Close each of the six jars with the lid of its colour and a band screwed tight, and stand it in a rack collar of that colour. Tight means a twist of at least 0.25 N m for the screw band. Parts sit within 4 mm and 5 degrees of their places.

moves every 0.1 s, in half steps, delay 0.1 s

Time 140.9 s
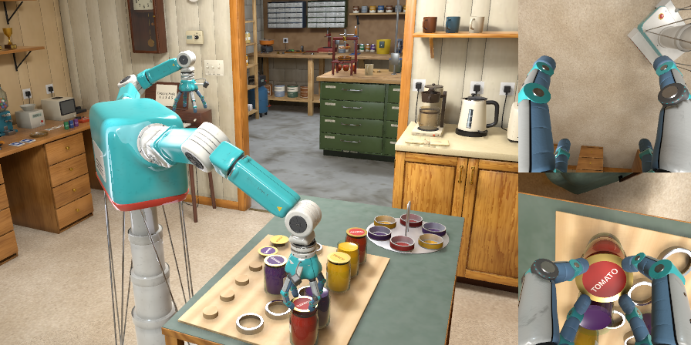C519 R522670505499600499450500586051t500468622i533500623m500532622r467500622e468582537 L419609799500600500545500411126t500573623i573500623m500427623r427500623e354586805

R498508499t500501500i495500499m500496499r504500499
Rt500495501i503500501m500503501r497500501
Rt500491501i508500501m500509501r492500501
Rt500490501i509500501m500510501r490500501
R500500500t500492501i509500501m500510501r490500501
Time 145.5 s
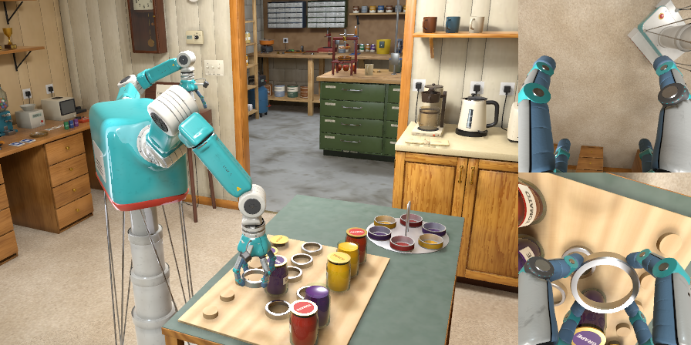C519 R494667534499600499438500579066t500461622i539500623m500540623r460500623e449558539 L419609799500600500545500411126t500573623i573500623m500427623r427500623e354586805

R541486593502430501500
R542494596502430501500
R541496590503432499500
R530498572503442499500
R521496549500454500500
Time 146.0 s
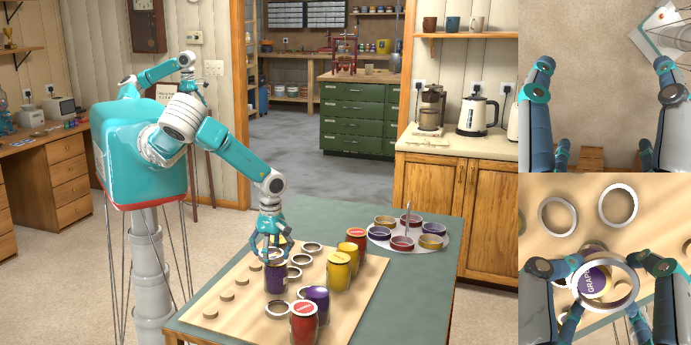C519 R505665558499600500403499525065t500461622i539500623m500540623r460500623e454563538 L419609799500600500545500411126t500573623i573500623m500427623r427500623e354586805

R509496524500474500500
hold
hold
hold
R500498500
R500500500
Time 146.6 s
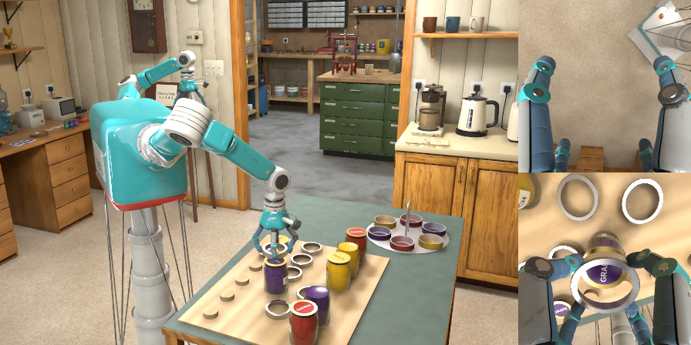C519 R507665563499600500400499509065t500461622i539500623m500540623r461500623e457566537 L419609799500600500545500411126t500573623i573500623m500427623r427500623e354586805

R500510500
R500520500498500499500
R500526500
R500528500498500499500
R500522500
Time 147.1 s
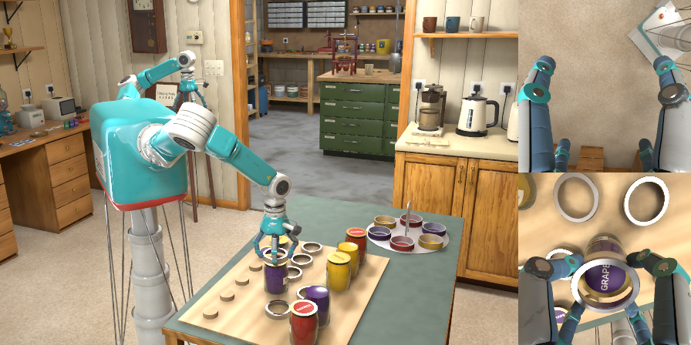C519 R507671563499600499400499509065t500461622i539500623m500540623r461500623e460569537 L419609799500600500545500411126t500573623i573500623m500427623r427500623e354586805

R500514500
hold
R498502499
hold
hold
R498502499500544500500
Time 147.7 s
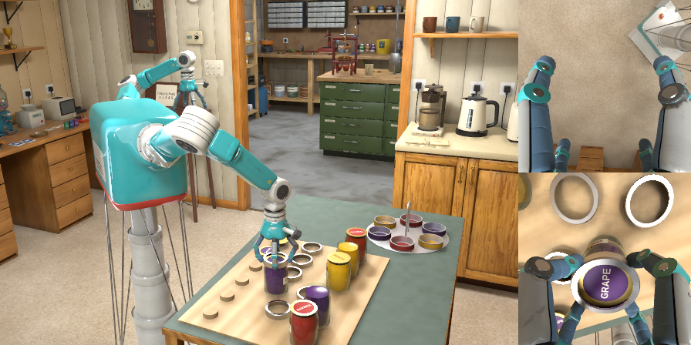C519 R507673563499600499400500509065t500461622i539500623m500540622r461500623e461570537 L419609799500600500545500411126t500573623i573500623m500427623r427500623e354586805

R498502499500588500500
R498502499500606500500
R498502499500608500500
R500502500500608500500
R499502502500606500500
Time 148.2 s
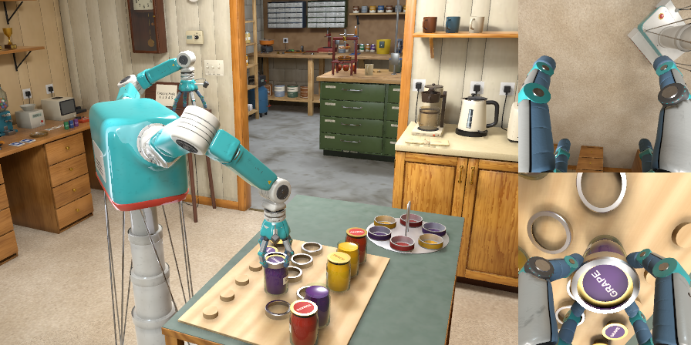C519 R507673563499600499446501584065t500461622i540500623m500540622r461500623e462570537 L419609799500600500545500411126t500573623i573500623m500427623r427500623e354586805

R499502502500606500500
R500504500500608500500
R500502500501608498500
R500502500501608498500
R500504500500608500500
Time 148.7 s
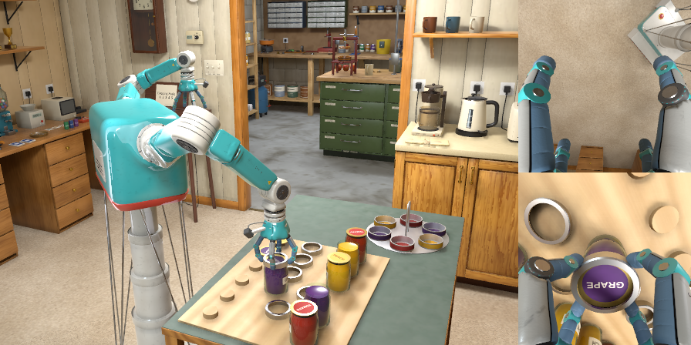C519 R507673563499600499531501595065t500461622i540500623m500540622r461500623e462570537 L419609799500600500545500411126t500573623i573500623m500427623r427500623e354586805

R500502500500606500500
R500502500500608500500
R501504498501608498500
R501502498501608498500
R501502498500608500500
